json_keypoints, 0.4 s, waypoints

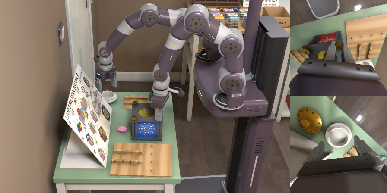R 566 -213 70, 0 0 -100, -74 -67 0, 92. L 338 124 133, 0 0 -100, 45 89 0, 23. Base. Camera 552 1551 1213, -9 -82 -56, -100 9 1
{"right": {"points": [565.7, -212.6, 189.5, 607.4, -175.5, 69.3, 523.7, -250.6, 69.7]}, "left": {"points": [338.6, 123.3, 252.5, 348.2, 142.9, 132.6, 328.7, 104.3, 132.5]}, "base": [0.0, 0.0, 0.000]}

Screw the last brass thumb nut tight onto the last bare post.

{"right": {"points": [565.4, -212.9, 189.7, 607.1, -175.8, 69.5, 523.5, -250.9, 69.9]}, "left": {"points": [339.0, 124.5, 252.8, 355.7, 127.9, 132.7, 321.0, 120.9, 132.9]}}
